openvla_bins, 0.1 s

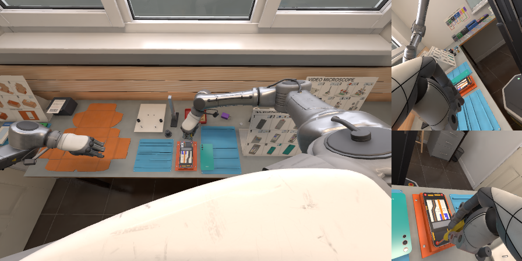R -24 28 807, 1 49 87, -69 63 -35, 4, tips 17 42 133, 25 62 135, 7 62 134, -11 36 73. L -409 108 622, 30 47 83, -95 15 26, 0, tips 23 -48 87, 19 -50 134, 6 -47 80, -11 -44 71. Base. Head -18 60. Camera 834, 0 -50 -87

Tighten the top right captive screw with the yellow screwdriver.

128 128 128 128 109 93 0 128 128 128 128 128 128 128 128 128 128 128 128 128 128 128 128 128 128 0 128 128 128 128 128 128 128 128 128 128 128 128 128 128 128 128 128
